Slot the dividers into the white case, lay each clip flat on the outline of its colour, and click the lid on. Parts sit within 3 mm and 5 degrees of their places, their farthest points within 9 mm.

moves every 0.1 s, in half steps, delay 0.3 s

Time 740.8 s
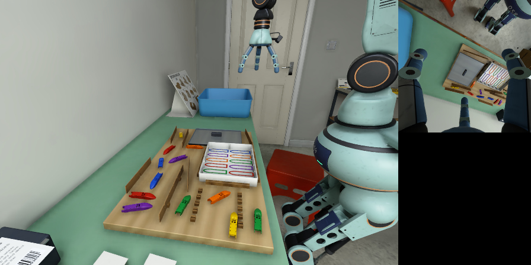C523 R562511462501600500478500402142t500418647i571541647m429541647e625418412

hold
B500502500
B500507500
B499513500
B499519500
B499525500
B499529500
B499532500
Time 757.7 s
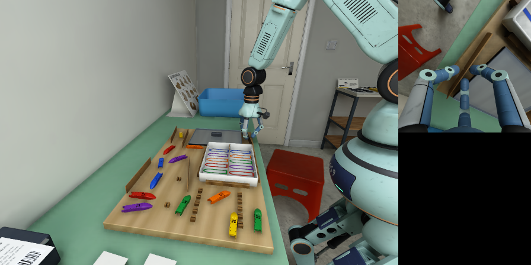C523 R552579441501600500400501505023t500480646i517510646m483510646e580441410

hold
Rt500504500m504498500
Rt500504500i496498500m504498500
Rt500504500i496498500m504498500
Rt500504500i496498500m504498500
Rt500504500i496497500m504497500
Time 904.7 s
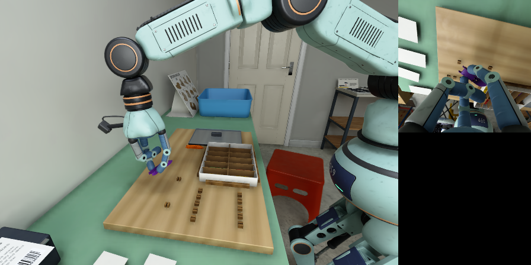C523 R474559353513599495537499593023t500527606i514507650m486507650e547469366

R579502542480430485500
R578502544477432486500
R578502544475432485500
R578500544475432487500
R577500541470432488500
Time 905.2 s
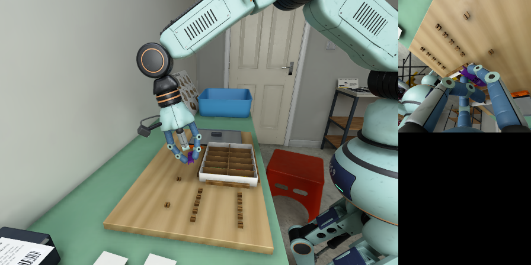C523 R494559363529595493478514597023t500527606i514507650m486507650e551460371

R577502541468434487500
R578504544467436486500
R578504544467438486500
R578510544468444489500
R575516541472454490500
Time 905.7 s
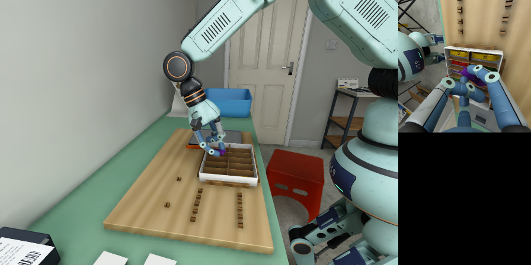C523 R516559375545589491430541558023t500527606i514507650m486507650e557453377

R561520532481470494500
R539522522492488497500
R520514511
hold
hold
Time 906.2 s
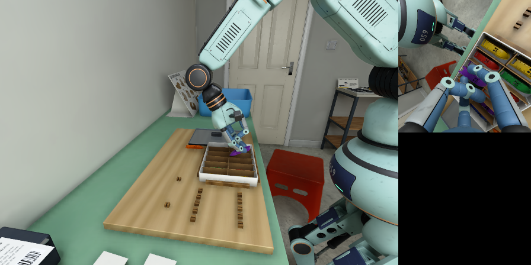C523 R536564385556582490419557515023t500527606i514507650m486507650e560450384

hold
R498512499494492498500
R496522499491484497500
R496528499491482497500
R498530499492486499500
R500526500496492501500
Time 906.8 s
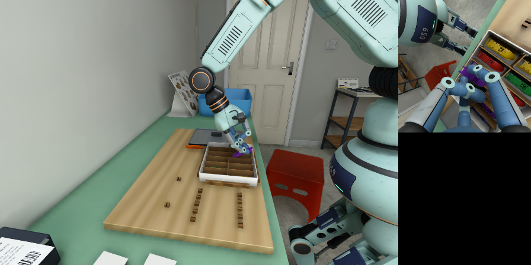C523 R537566386557581490419558510023t500527606i514507650m486507650e558452384

R500518500
R500510500
R500504500
hold
hold
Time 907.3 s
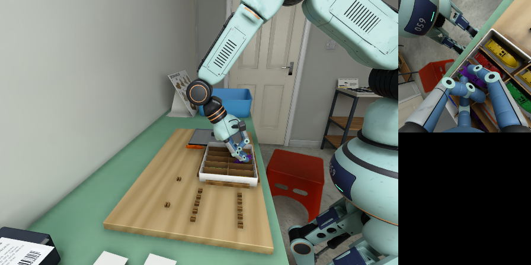C523 R536572386559581492419559500023t500527606i514507650m486507650e555456384

Ri505503500m495503500
Ri504502500m496502500
Ri504502500m496502500
Ri504503500m496503500
Ri504503499m496503499
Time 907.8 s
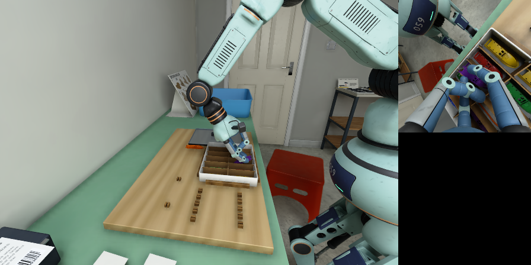C523 R536572386559581492419559500024t500527606i514507650m486507650e555456384

Ri504503499m496503499
Ri504503499m496503499
Ri503502499m498502499
Rm500501499
Ri500500498m500501498
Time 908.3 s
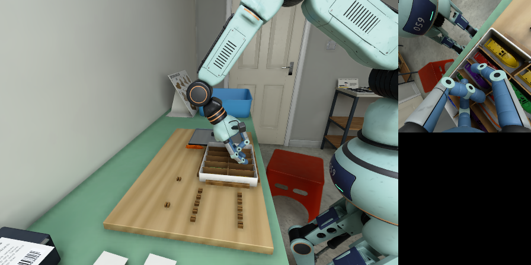C523 R536572386559581492419559500033t500527606i520511649m480511649e555456384

Ri499499498m500500499
hold
R500496500i499500499
R497478503500502500500
R493460508504506501500
R480462523520526503500
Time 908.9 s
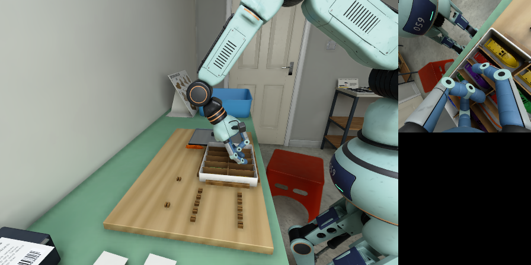C523 R536572386559581492419559500035t500527606i521512647m479513647e555456384

R467474535534546505500
R461486540540558507500
R464492536542562508500
R465496534544566509500
R467498535541566510500
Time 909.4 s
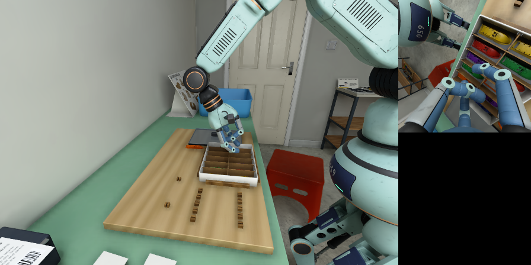C523 R531564391554584492421553530035t500527606i521512646m478513647e558452385

R467498535538566511500
R465498534537568510500
R465500534534570512500
R465500534533570514500
R467500535532572513500
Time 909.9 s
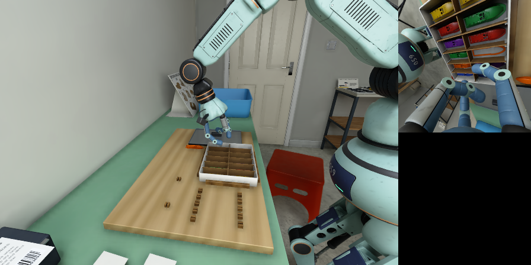C523 R520563402541591496461521590035t500527606i521512646m478513647e559452389

R466500537529572514500
R466500537527572514500
R465498534525574515500
R465502534522574516500
R467502535520572515500
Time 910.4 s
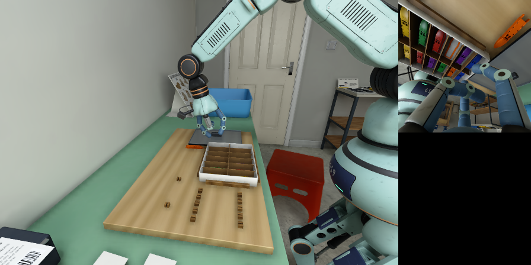C523 R510564412528596500526492596035t500527606i521512646m478513647e559453392

R467504535520574515500
R467508535518576517500
R467514533515576518500
R467518533512576519500
R468524531511574518500
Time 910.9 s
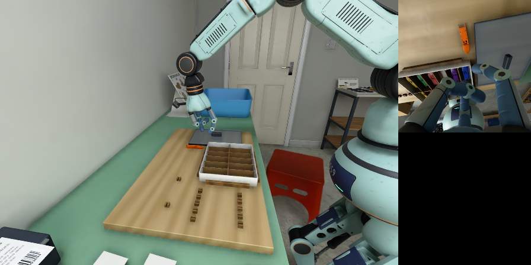C523 R500565421515599503583486554035t500527606i521512646m478513647e559455396

R471532530509570518500
R474538525506550513500
R481536519502526507500
R490524511
hold
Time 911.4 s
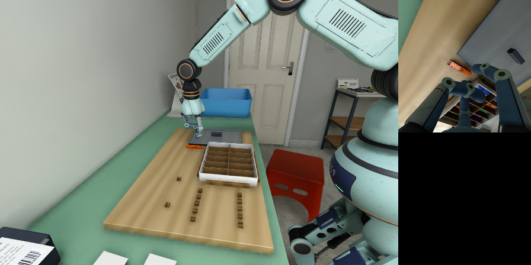C523 R492572430503600507600498493035t500527606i521512646m478512647e556461400

hold
hold
R500512500502500501500
R500522500
R500520500
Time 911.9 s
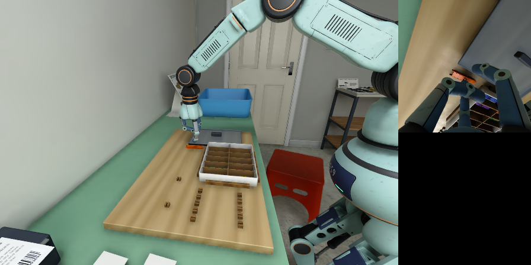C523 R490575431502600507599499489035t500527606i521512646m478512647e555463401

R500512500
R496506492
R494506487
R493504485
R493500485m495501502
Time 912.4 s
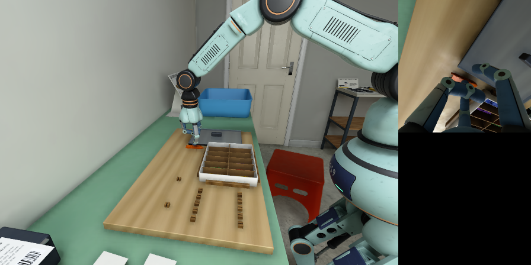C523 R490579431501600507599499489034t500527606i521512646m480512646e553465401

R489486483497500501500m494501502
R485472482493500502500m493501502
R479478476491500501500m498500501
R476496471491500501500m501500500
R482504479m503500499
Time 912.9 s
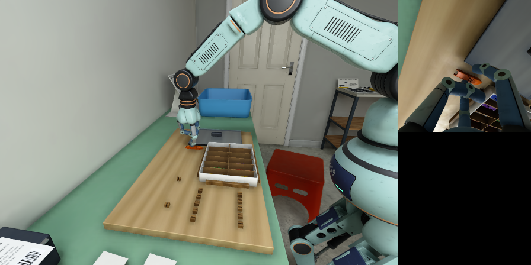C523 R487576426501600505599500488037t500527606i521512646m476512647e553464399

Rm503500499
hold
hold
hold
R504512508498498499500
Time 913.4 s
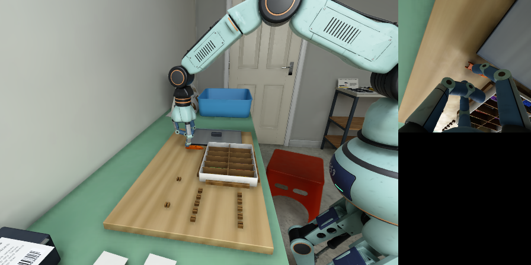C523 R484576422500600501599500488036t500527606i521512646m478513647e552466398

R508524513
R507526511498500499500
R503522503
R500512500
R500504500
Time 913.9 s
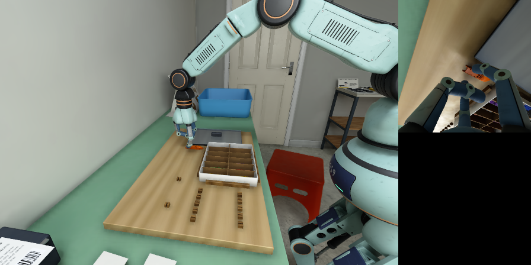C523 R485580424501600500599499489035t500527606i521512646m478513647e551468400

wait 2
Ri496498501m504498501
hold
Ri496497501m504498501
Ri496497501m504498501
Ri496497501m504498501
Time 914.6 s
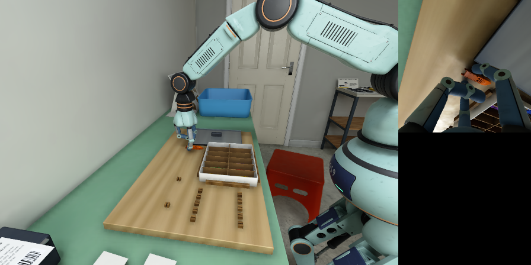C523 R485581424501600500599499489034t500527606i520512647m479512647e551469400

Ri496498500m504497500
Ri495497500m505497500
Ri494497499m505497500
hold
Ri493498499m506498499
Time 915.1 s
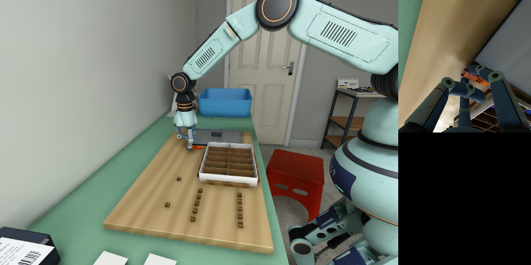C523 R485581424501600500599499489026t500527606i515508648m484509649e551469400

R500502500i493498498m507498498
hold
R500498500
R500480500500498500500i493499498
R500458500501490498500
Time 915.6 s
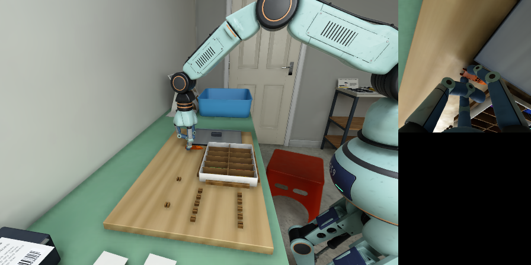C523 R485581424501600500599499489023t500527606i513506649m486507650e551469400

R503446497499464496500
R506450494496440492500
R510454491493426489500
R512462489493422489500
R518470485491422489500
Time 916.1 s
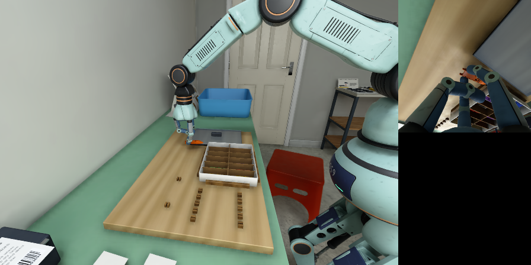C523 R485573424502600500600498502023t500527606i513506650m486507650e553465399

R523472482489422488500
R526476479489422490500
R527482477486422491500
R529488476482422490500
R529492476482424490500
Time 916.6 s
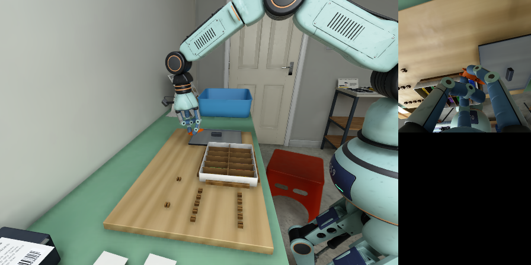C523 R491563420515599498568492572023t500527606i513506650m486507650e555461396

R532496475480424491500
R532498475478424490500
R529500476477424492500
R532502475475424492500
R532502475473424493500
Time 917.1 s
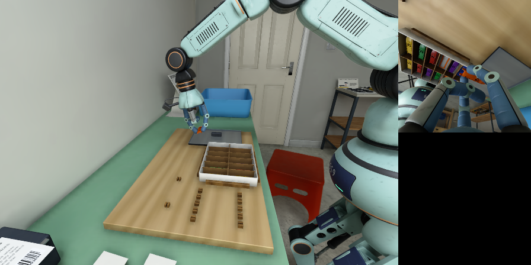C523 R499560413526597496502504600023t500527606i513506650m486507650e556458394

R532502475473428493500
R532502475471428492500
R530504474468428493500
R530506474467428493500
R534510476468432493500
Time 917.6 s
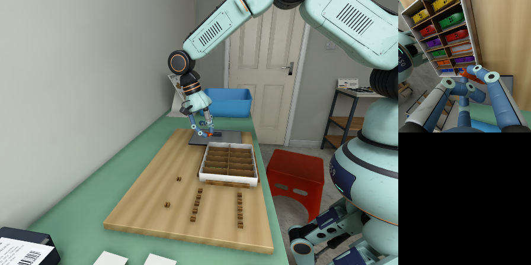C523 R507560407535594494444526579023t500527606i513506650m486507650e557456392

R534516476474450495500
R529518476484470497500
R518512485
R506504496498496499500
hold
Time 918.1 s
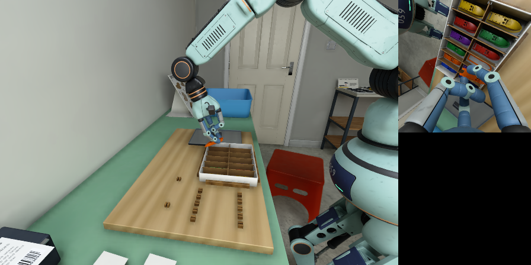C523 R517563400544589493413545522023t500527606i513506650m486507650e557455389

hold
R498522499503506499500
R497540497503510497500
R496540499501508496500
R498532499
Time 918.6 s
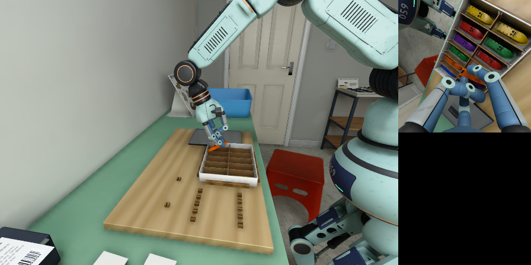C523 R519564398546589493413546515023t500527606i513506650m486507650e557455388

R500518500
hold
hold
hold
Ri504502500m496502500
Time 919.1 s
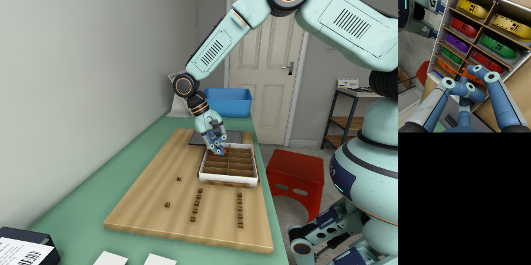C523 R518573398547588492415548520023t500527606i513506650m486507650e553461389

hold
hold
Ri504503500m496503500
Ri504503499m496503499
Ri504503499m496503499
Ri504503499m496503499
